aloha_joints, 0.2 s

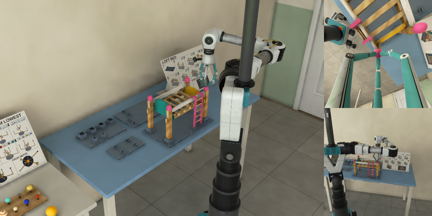R joints 95 123 -85 121 -88 97 -89, 199 -528 248, 1 -1 -100, -6 -100 0, 13, tips 0 -11 199, 11 7 199, -11 7 200. Torso joints 380. Base. Camera -35 1463 1296, 21 -83 -52, -97 -25 0
[1.656, 2.149, -1.488, 2.107, -1.540, 1.694, -1.549, 0.07, 0.000, -0.011, 0.199, 0.011, 0.007, 0.199, -0.011, 0.007, 0.200, 0.380, 0.000, 0.000, 0.000]

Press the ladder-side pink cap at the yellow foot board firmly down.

[1.649, 2.146, -1.522, 2.096, -1.550, 1.670, -1.548, 0.00, 0.000, -0.009, 0.198, 0.007, 0.004, 0.199, -0.006, 0.004, 0.200, 0.380, 0.000, 0.000, 0.000]
